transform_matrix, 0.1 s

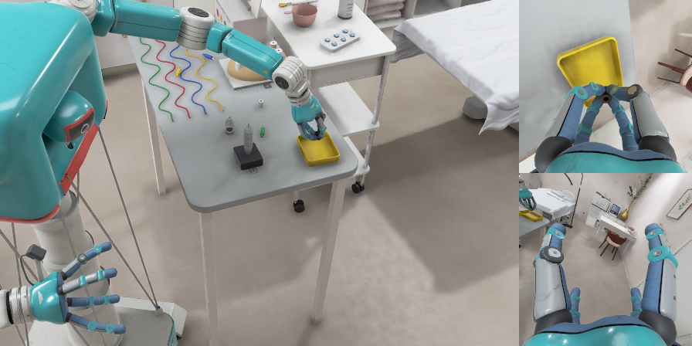R 319 -382 1143, 90 42 -7, 38 -87 -32, 126, tips 0 -73 123, 72 0 123, 0 72 123, -72 0 123. L 649 322 922, 41 2 -91, 56 78 27, 8, tips 0 11 123, 10 0 123, 0 -10 123, -11 0 123. Base. Camera 615 -897 1961, -7 71 -70, 99 12 2
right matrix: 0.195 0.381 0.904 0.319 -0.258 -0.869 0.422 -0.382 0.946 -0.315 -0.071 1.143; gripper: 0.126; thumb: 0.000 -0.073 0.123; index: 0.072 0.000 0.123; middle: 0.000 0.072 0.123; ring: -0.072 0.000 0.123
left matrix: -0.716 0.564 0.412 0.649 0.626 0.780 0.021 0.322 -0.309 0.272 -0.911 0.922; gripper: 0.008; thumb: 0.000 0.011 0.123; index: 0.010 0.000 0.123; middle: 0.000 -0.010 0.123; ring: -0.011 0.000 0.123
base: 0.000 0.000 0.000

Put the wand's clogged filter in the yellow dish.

left matrix: -0.761 0.500 0.413 0.660 0.557 0.830 0.022 0.326 -0.332 0.247 -0.910 0.903; gripper: 0.000; thumb: 0.000 -0.010 0.108; index: -0.019 0.002 0.101; middle: -0.001 0.017 0.102; ring: 0.018 0.002 0.101
